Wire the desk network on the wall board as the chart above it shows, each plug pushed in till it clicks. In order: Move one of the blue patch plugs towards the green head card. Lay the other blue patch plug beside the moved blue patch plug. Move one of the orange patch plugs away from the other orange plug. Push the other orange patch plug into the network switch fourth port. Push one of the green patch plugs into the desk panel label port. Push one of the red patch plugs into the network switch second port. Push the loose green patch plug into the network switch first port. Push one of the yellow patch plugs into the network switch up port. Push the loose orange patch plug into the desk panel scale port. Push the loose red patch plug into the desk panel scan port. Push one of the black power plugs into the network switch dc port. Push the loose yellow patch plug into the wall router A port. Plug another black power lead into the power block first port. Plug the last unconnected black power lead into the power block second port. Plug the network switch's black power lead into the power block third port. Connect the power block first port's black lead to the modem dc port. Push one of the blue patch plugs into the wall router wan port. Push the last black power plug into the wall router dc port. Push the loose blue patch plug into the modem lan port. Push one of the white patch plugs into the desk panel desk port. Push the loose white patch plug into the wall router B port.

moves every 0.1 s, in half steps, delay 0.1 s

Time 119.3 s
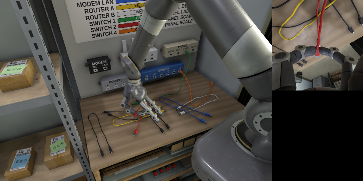C536 R495651408501599485595494469007t500484657i530626656m500514660r470626656e534504373

R567444534499434497500
R572462539498434499500
R576474545498434499500
R581480548501432498500
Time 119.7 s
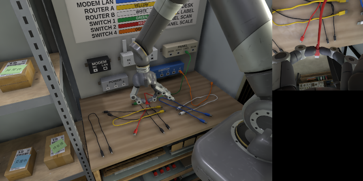C536 R510638415509599488598494520007t500484657i530626656m500514660r470626656e546497372

R584484552501432498500
R583484551501434498500
R581486550501434498500
R574488550501434498500
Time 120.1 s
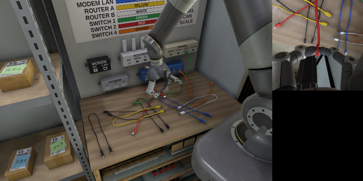C536 R529634426514599494574493567007t500484657i530626656m500514660r470626656e555494374

R566490552500434500500
R549494551500434500500
R534500552501434498500
R523506555501434498500e528510525
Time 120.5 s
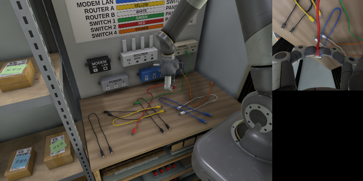C536 R543632438515599502531493595007t500484657i530626656m500514660r470626656e564492376

R516508555500434500500
R514506557502434501500
R512508554502434501500
R512508554500434500500
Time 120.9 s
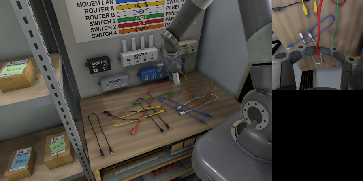C536 R547634451512599509479493598007t500484657i530626656m500514660r470626656e570495382

R514508555500434500500
R516506555502434501500
R514508555502434501500
R510514555502434501500
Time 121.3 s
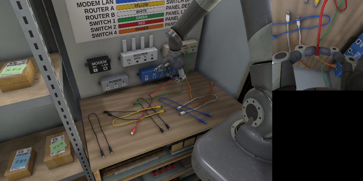C536 R550635463506599514433494574007t500484657i530626656m500514660r470626656e578500388

R505522556503434499500
R501530557505434497500
R495534557507436498500e537552543
R492538558508436496500
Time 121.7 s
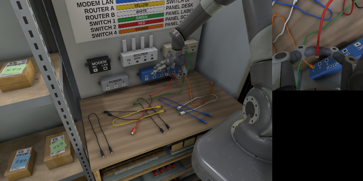C536 R551640476499599517405494531007t500484657i530626656m500514660r470626656e587508397

R494540559509434499500
R494542559508438500500
R499540556508446500500
R509538553506460500500
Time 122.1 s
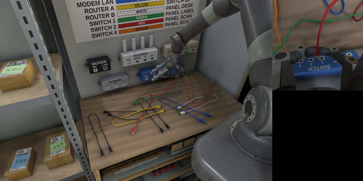C536 R550649489492598519402495481007t500484657i530626656m500514660r470626656e594522407

R516536549506474500500
R523534547504486501500
R525530539
R521522527
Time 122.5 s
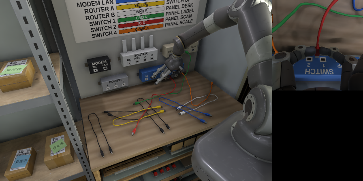C536 R553657500487597520409496459007t500484657i530626656m500514660r470626656e599536413

R512514516
R506506508
hold
hold
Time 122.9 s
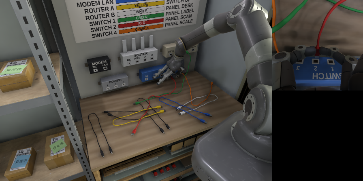C536 R556661505487597520409496459007t500484657i530626656m500514660r470626656e600541415

hold
hold
R498494508
R496492513500502500500
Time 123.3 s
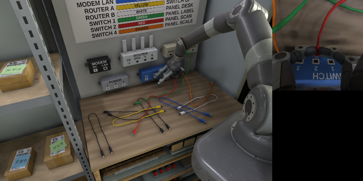C536 R556661505487597520409496459007t500484657i530626656m500514660r470626656e600541415

R493494515
R494498513
R496500511
R497500510
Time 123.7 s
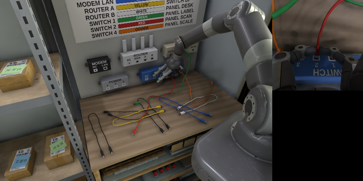C536 R555660508487597520409496460007t500484657i530626656m500514660r470626656e598543416

R498500508
R496500507504500501500
R498498508513500504500
R498494506524500510500
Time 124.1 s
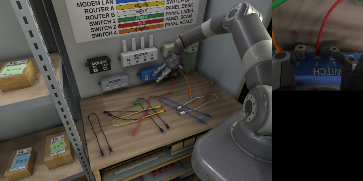C536 R554660510487597521408496460007t500484657i530626656m500514660r470626655e597544416

R498492506529502513500
R498490506531502514500
R498492506531502514500
R499494504529500513500
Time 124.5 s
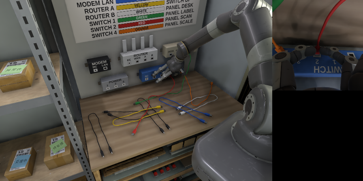C536 R554660511480589540408497460007t500484657i530626656m500514660r470626655e602537413

R496492505518500510500r500501499
R495494509
R495496509502500501500
hold
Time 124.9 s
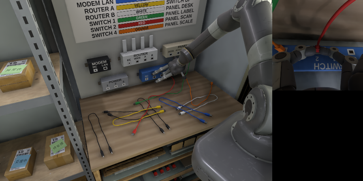C536 R553659512474582551408496460007t500484657i530626656m500514660r470627655e601533412

hold
R495500511
R493500517
R492500520
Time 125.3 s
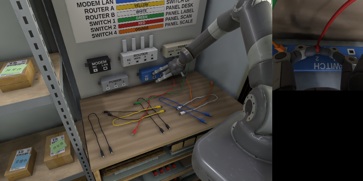C536 R553659512474582552409496460007t500484657i530626656m500514660r470627654e600534412

R491500522r500498502
R492500520r500496504
R490500520r500494505
Rr500493506
